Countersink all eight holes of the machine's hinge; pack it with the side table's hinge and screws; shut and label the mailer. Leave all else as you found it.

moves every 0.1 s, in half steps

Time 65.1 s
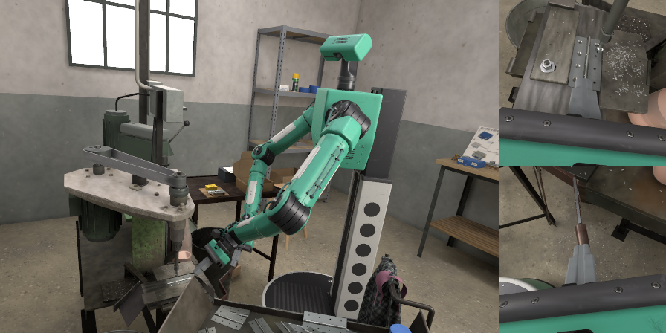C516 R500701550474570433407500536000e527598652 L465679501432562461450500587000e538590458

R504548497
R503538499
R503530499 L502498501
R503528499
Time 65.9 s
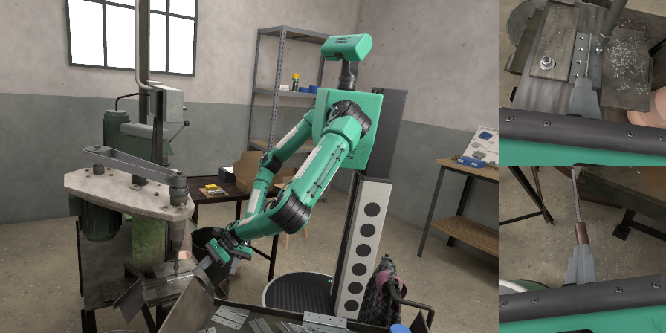C516 R500709549474569433407500536000e535606648 L466678501432562461450500587000e538590458

R503528499
hold
hold
hold
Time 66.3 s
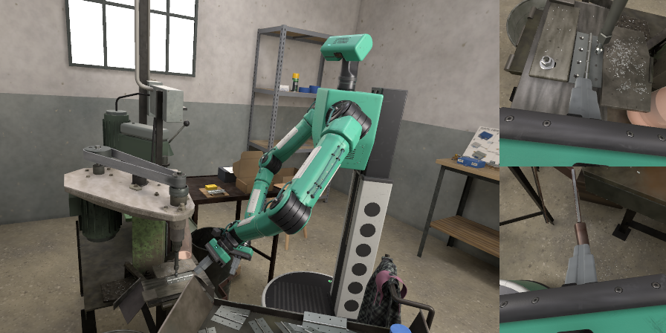C516 R500709549474569433407500536000e535606648 L466678501432562461450500587000e538590458

hold
hold
L498500499
hold
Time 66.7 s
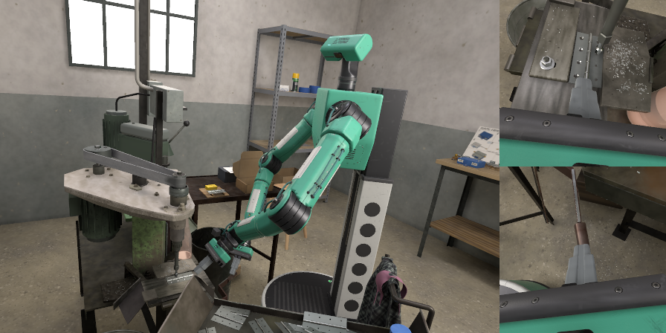C516 R500709549474569433407500536000e535606648 L465678501432562461450500587000e538590458

L498500499
hold
hold
hold
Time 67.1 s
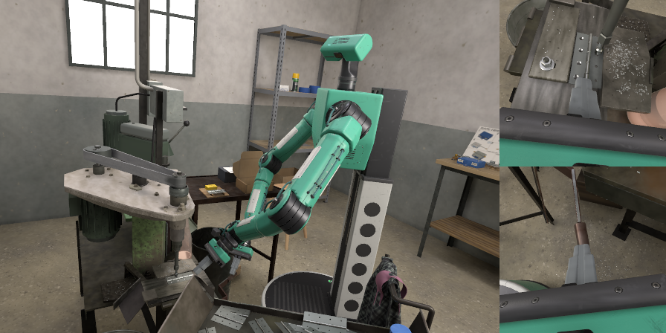C516 R500709549474569433407500536000e535606648 L465678501432562461450500587000e538590458

R503518499
R504504502
R505482504 L498504499
R504460506 L500510500
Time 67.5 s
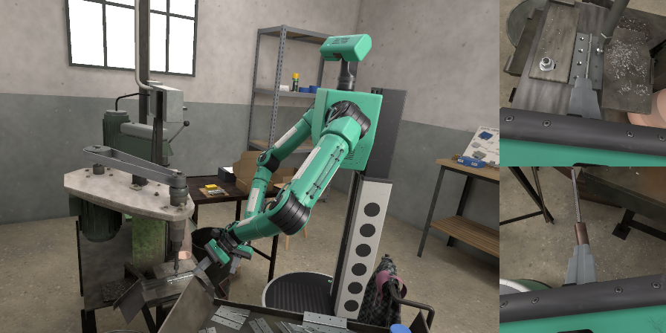C516 R500708549474570434407500536000e532603649 L465679501432562461450500587000e538590458

R504444506 L502514501
R502442505 L502518501
R502450501 L498518499
R502462501 L496514498
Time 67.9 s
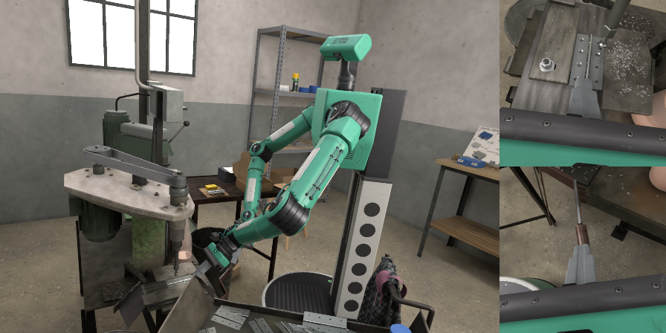C516 R501695550475571434407500536000e522592654 L465683500432562461450500587000e538592460

R502480501 L487508494
L480502491
R502496501 L477498487
L479498488
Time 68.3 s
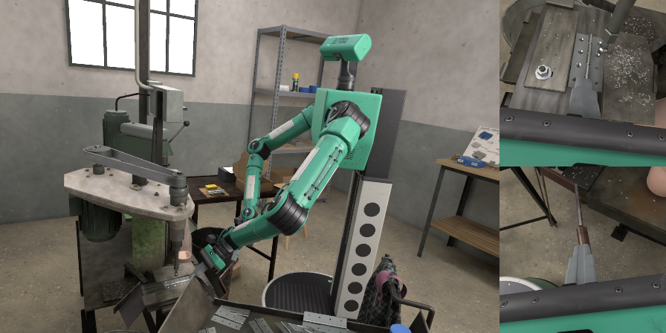C516 R501693550475571434407500536000e520590654 L461684498432562461450500587000e537592461

L486498491
L491498496
hold
hold
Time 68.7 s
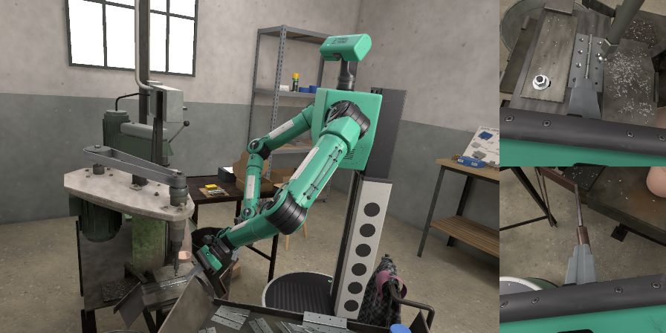C516 R501693550475571434407500536000e520590654 L458684497432562461450500587000e537591461

hold
hold
hold
L504498502
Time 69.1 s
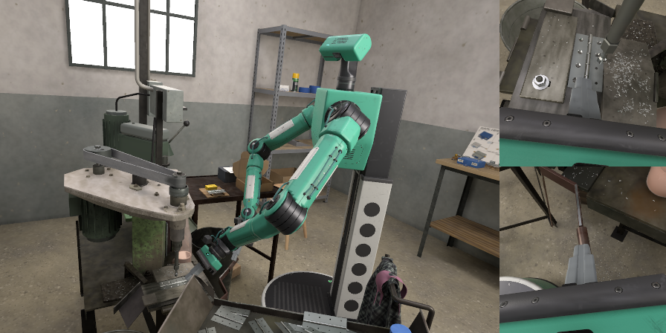C516 R501693550475571434407500536000e520590654 L458684497432562461450500587000e537591461

hold
L504498502
hold
hold
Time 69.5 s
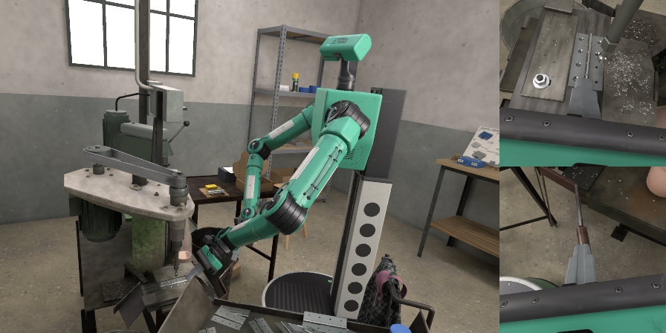C516 R501693550475571434407500536000e520590654 L459684497432562461450500587000e537591461

hold
R502518501 L504486502
R502538501 L507474503
R503550499 L507470503
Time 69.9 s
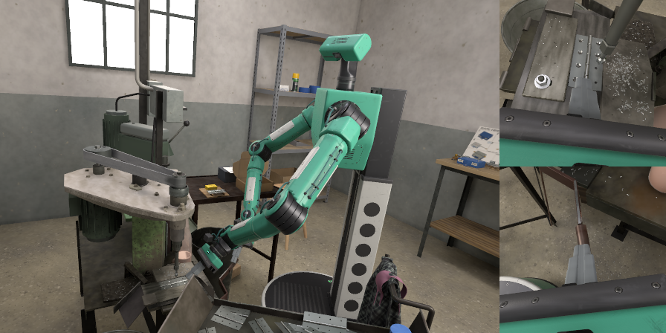C516 R501696550475571434407500536000e522593653 L459681497432562461450500587000e537590459

R503558499 L506476505
R503556499 L503484504
R502548496
R504538497
